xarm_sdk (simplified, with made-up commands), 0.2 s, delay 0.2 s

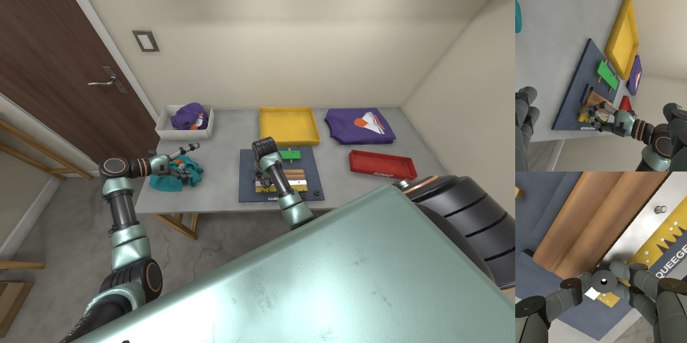R 456 -214 857, 0 0 -100, -96 -29 0, 16, tips 0 -16 145, 12 17 145, -12 17 146. L 578 39 1008, 17 -85 -50, 10 -49 86, 126, tips 0 75 145, 12 -74 147, -12 -74 147. Base. Camera 118 -29 1553, 48 -23 -85, -42 -91 0
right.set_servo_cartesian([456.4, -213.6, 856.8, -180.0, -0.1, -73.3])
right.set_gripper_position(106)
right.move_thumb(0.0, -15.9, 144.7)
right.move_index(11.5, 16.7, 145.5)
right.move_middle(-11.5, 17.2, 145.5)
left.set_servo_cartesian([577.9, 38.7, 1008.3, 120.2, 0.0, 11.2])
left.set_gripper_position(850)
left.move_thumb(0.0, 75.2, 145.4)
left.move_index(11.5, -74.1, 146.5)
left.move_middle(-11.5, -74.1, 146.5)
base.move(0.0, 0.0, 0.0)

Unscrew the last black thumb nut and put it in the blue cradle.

right.set_servo_cartesian([454.4, -212.7, 857.9, -180.1, 0.0, -22.4])
right.set_gripper_position(2)
right.move_thumb(0.0, 12.5, 129.2)
right.move_index(11.5, -4.9, 136.5)
right.move_middle(-11.5, -4.3, 136.6)
left.set_servo_cartesian([577.4, 38.9, 1008.5, 120.2, -0.1, 11.2])
